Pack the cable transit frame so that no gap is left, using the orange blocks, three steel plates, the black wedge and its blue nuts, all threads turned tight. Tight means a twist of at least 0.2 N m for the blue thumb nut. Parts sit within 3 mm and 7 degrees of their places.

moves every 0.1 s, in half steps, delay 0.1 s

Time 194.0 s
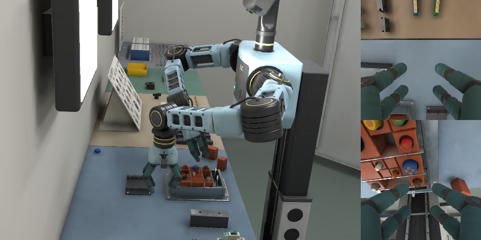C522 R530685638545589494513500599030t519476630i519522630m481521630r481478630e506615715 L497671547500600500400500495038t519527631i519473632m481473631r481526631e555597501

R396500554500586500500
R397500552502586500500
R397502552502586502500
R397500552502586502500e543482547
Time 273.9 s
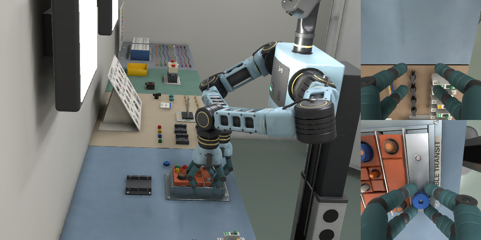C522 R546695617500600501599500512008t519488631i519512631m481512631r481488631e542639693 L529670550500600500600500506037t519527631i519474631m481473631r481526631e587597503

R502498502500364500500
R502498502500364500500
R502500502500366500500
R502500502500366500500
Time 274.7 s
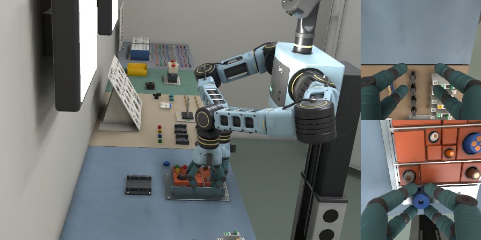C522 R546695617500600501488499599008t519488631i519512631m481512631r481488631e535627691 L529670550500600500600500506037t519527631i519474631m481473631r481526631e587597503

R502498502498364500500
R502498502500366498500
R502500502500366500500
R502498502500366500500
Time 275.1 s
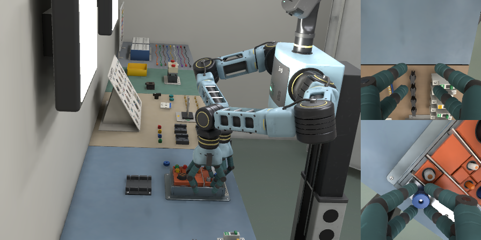C522 R546695617500600500421500561008t519488631i519512631m481512631r481488631e533621690 L529670550500600500600500506037t519527631i519474631m481473631r481526631e587597503

R502498502500364500500
R502498502500364498500
R502500502500364498500
R500500502500364500500t500505500i500496500m500495500r500505500
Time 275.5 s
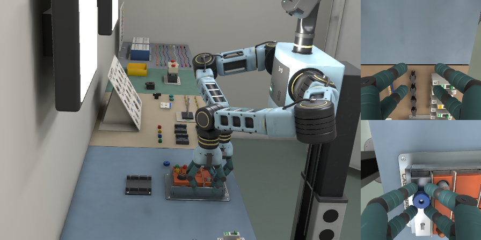C522 R546695617500600500403500477008t519488631i519512631m481512631r481488631e532615688 L529670550500600500600500506037t519527631i519474631m481473631r481526631e587597503

R502500502500364500500
R502498502500366500500t500506500i500496500m500495500r500505500
R502498502500378498500t500505500i500496500m500495500r500505500
R502498502500400498500i500496500r500504500
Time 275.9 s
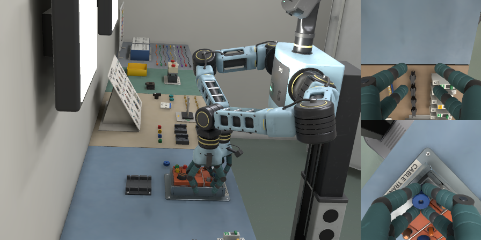C522 R546695617500600500446500416000t519494631i519509631m481507631r481492631e531611686 L529670550500600500600500506037t519527631i519474631m481473631r481526631e587597503

R502500502500462500500i500495500m500499500r500504500
R502500502500528500500t500506497i500493497m500492496r500508496
R502500502500586500500t500509496i500488495m500487494r500513494
R502498502500618500500t500510495i500487493m500485493r500514493
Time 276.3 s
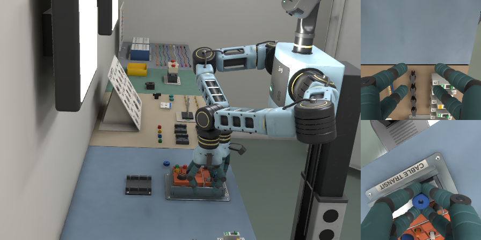C522 R546695617500600500454500411000t519495632i519507631m481506631r481494631e531610686 L529670550500600500600500506037t519527631i519474631m481473631r481526631e587597503

R502498502500632502500t499514493i500481490m500480490r500519490
R502498502500636502500i500481489m500479489r500519489
R502498502500638502500t499512494i500482491m500481490r500518491
R502500502500638500500t500514493i500481490m500480489r500519489
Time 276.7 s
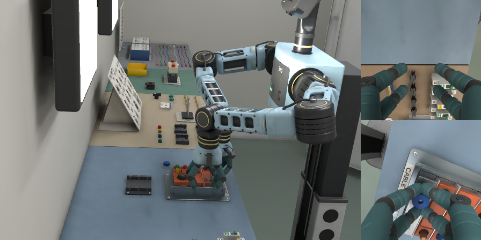C522 R546695617500600501403500477000t519496631i519506631m481506631r481495631e531615688 L529670550500600500600500506037t519527631i519474631m481473631r481526631e587597503

R502498502498638500500t500512494i500483491m500482490r500517491
R502498502500638502500t500514493i500481490m500480489r500519489
R502498502500638502500t499511494i500484492m500482491r500517491
R502500502500638502500
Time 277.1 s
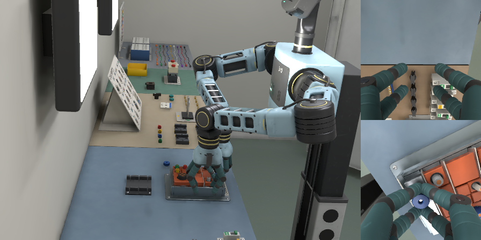C522 R546695617500600500411500545000t519496631i519506631m481506631r481495631e532618689 L529670550500600500600500506037t519527631i519474631m481473631r481526631e587597503

R504500502500638500500
R502498502500640500500t500512493i500482490m500481489r500518490
R502498502500640500500t500513493m500480489
R502498502500638502500r500519489e517540509
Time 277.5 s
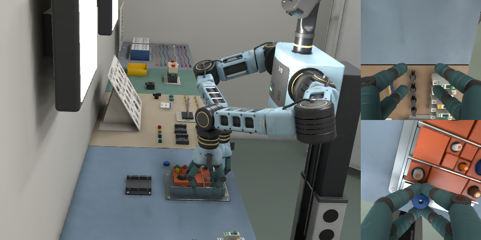C522 R546695617501600500481500598000t519496631i519506631m481506631r481495631e535625691 L529670550500600500600500506037t519527631i519474631m481473631r481526631e587597503

R504500502500638502500i500481490
R502500502500638502500
R502500502500638500500
R502498502500638500500
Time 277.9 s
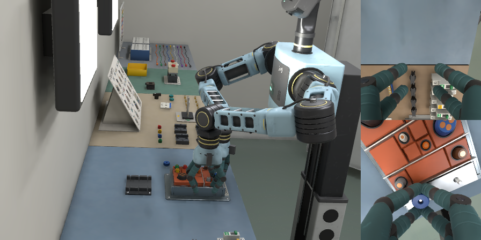C522 R546695617500600500549500587000t519496631i519506631m481506631r481495631e537630693 L529670550500600500600500506037t519527631i519474631m481473631r481526631e587596503

R502498502500638500500
R502500502500638500500
R502500502500638500500
R502498502500638500500
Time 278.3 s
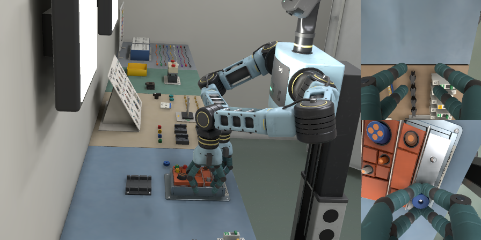C522 R546695617501600500597500526000t519496631i519506631m481506631r481495631e541636694 L529670550500600500600500506037t519527631i519474631m481473631r481526631e587596503

R502498502502638502500
R502498502502638502500
R502500502500640500500
R502500504500638500500
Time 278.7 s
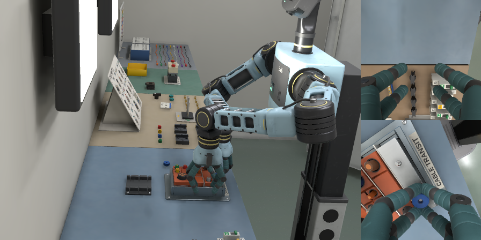C522 R546695617500600500586500448000t519496630i519506631m481506631r481495631e545643694 L529670550500600500600500506037t519527631i519474631m481473631r481526631e587596503

R502500504500626500500
R504500502500606500500
R504500502500570502500
R502500502500536502500t499513494
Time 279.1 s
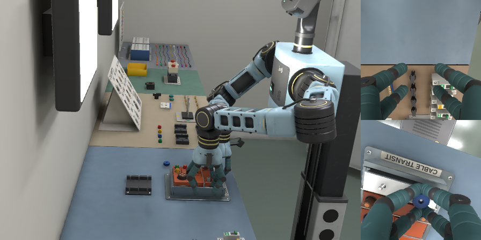C522 R546695617501600500532500405000t519497630i519506631m481505631r481497630e551649693 L529670550500600500600500506037t519527631i519474631m481473631r481526631e587596503

Rr500516491
Rt499512494
Rt500512495i500484492m500483491r500514493
Rt500510495r500513493
Rt500509495i500486492m500485492r500510494
Rt499502498i500494496m500494496r500503498
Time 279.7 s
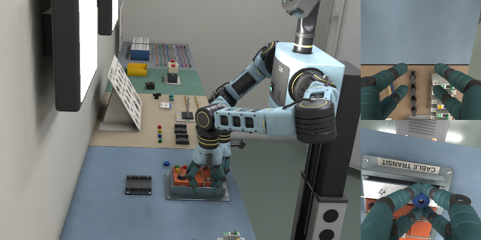C522 R546695617500600500523500403000t519496631i519507631m481505631r481497630e552651693 L529670550500600500600500506037t519527631i519474631m481473631r481526631e587596503

Rt499494500i500502499m500503499r500494501
Rt499492501i500505500m500507500r500491502
Rr500490502
Rt500496500
Rr500497500
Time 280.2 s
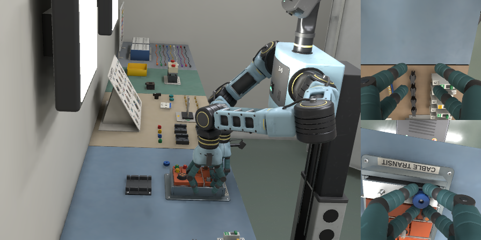C522 R546695617500600500523500403007t518488631i519511631m481512631r481489631e552651693 L529670550500600500600500506037t519527631i519474631m481473631r481526631e587596503

Ri500501500
R502492502t500499500i500502500m500501500r500499500
R502480502
R502476502500484500500t500488500i500512500m500512500r500488500
R502482502500452500500
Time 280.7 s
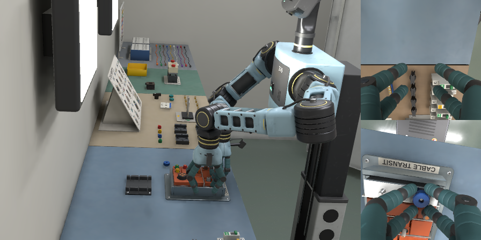C522 R546694617500600500523500403010t518487631i519513631m481513631r481487631e552650693 L529670550500600500600500506037t519527631i519474631m481473631r481526631e587596503

R504492502500416500500
R502496502500388500500
R502498502500370498500
R502498502500362498500
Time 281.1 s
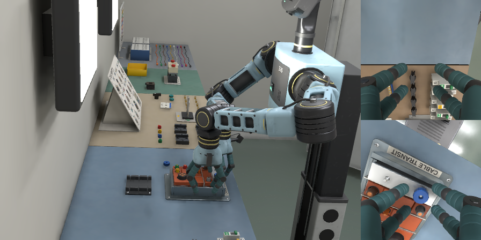C522 R546691617500600500558500419031t518476631i519523631m481524631r481477631e548647693 L529670550500600500600500506037t519527631i519474631m481473631r481526631e587596503

R502500502500360500500
R502498502500360500500
R502498502500360500500
R502498502500358498500
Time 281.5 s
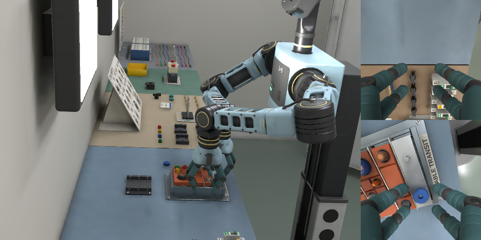C522 R546691617500600500599500486032t518476631i519524631m481524631r481476631e543639694 L529670550500600500600500506037t519527631i519474631m481473631r481526631e587596503

R502500502500358498500
R502500502500358498500
R502498502500360500500
R502498502498360500500
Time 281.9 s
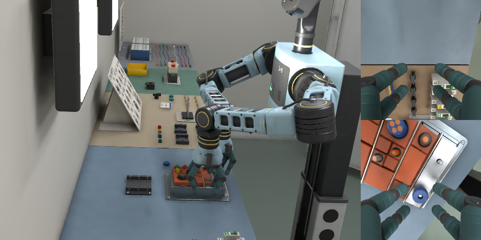C522 R546692617500600501577499563032t518476631i519524631m481524631r481476631e538633693 L529670550500600500600500506037t519527631i519474631m481473631r481526631e587596503

R502498502498358500500
R502500502500358500500
R502500502500358500500
R502498502500360500500
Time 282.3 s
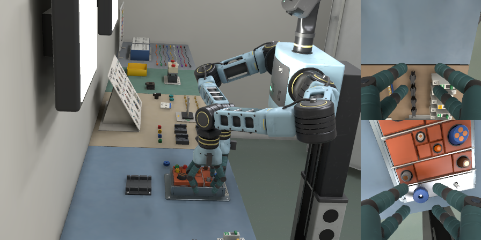C522 R546691617500600500506500600032t518476631i519524631m481524631r481476631e535626692 L529670550500600500600500506037t519527631i519474631m481473631r481526631e587596503

R502498502500360498500
R502498502500358498500
R502500502500366500500
R502498502500378500500
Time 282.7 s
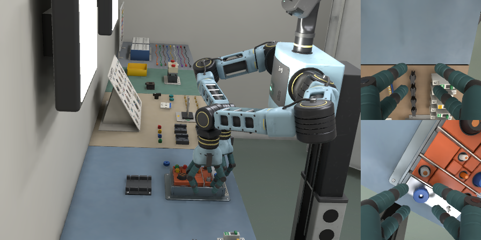C522 R546691617500600501431500573032t518476631i519524631m481524631r481476631e533620691 L529670550500600500600500506037t519527631i519474631m481473631r481526631e587596503

R502498506502408498500
R503496512508446497500
R505496518512478495500
R507496522516494495500
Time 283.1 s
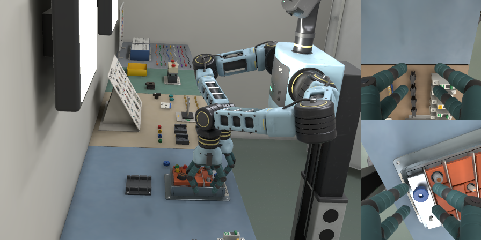C522 R546691618500600502403500522032t518476631i519524631m481524631r481476631e532617689 L529670550500600500600500506037t519527631i519474631m481473631r481526631e587596503

R505500520514500497500
R505508516512500499500
R503514512
R504518506
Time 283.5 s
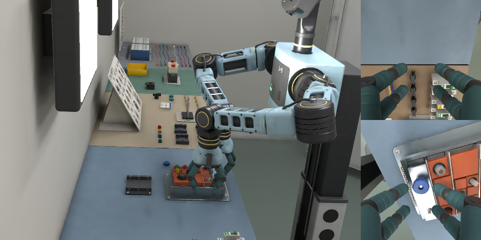C522 R547692621502599511402500520032t518476631i519524631m481524631r481476631e532616687 L529670550500600500600500506037t519527631i519474631m481473631r481526631e587596503

R502516504
R502512502
hold
hold
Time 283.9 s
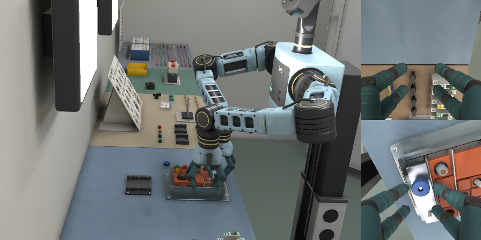C522 R547694622502599512402500520032t518476631i519524631m481524631r481476631e532617687 L529670550500600500600500506037t519527631i519474631m481473631r481526631e587596503

Rt500505500i500495500m500494500r500505500
hold
R502498502i500495500m500494500r500505500
Rt500505500i500495500m500494500r500505500
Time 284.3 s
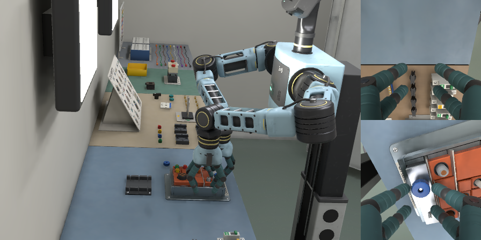C522 R547695621502599512402500520026t518479631i519521631m481521631r481479631e532617687 L529670550500600500600500506037t519527631i519474631m481473631r481526631e587596503

Rt500505500i500495500m500494500r500505500
Rt501500500i500499500m500494500r500505500
Rt500499500m500494500r500505500
Rm500494500r500505500
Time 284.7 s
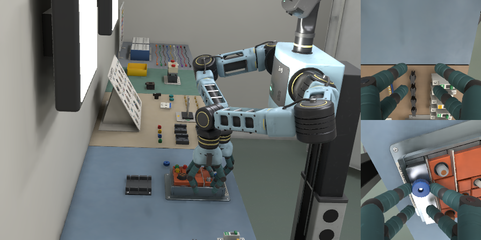C522 R547694621502599512402500520022t519481632i519519632m481515631r481484631e532617687 L529670550500600500600500506037t519527631i519474631m481473631r481526631e587596503

Rm500494500r500505500
Rm500494500r500505500
Rm500494500r500505500
Rr500505500
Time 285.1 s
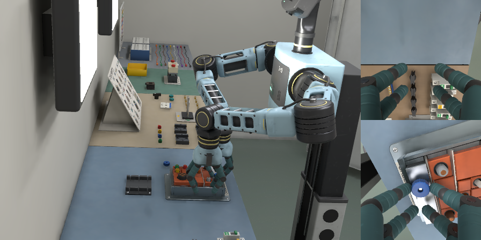C522 R547694621502599512402500520023t518480631i519520632m481507632r481490631e532617687 L529670550500600500600500506037t519527631i519474631m481473631r481526631e587596503

Rr500505500
Rt500512496i500481493m500483491r500516492
Rt500523489i500466482m500468477r500531479
Rt500531483i500456470m500460464r500539466
